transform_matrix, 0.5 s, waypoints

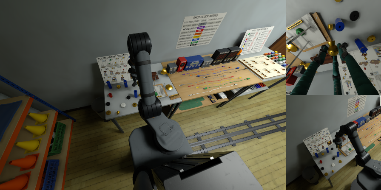R 600 8 925, 23 -13 -96, -26 95 -19, 40. Base. Head -17 56. Camera 8 148 1615, 53 -16 -83, -29 -96 0
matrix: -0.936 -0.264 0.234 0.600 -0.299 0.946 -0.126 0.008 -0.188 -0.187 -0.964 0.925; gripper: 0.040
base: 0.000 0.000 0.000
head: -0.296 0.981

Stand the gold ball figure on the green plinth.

matrix: -0.626 -0.382 0.680 0.552 -0.464 0.883 0.068 -0.066 -0.627 -0.273 -0.730 0.972; gripper: 0.036
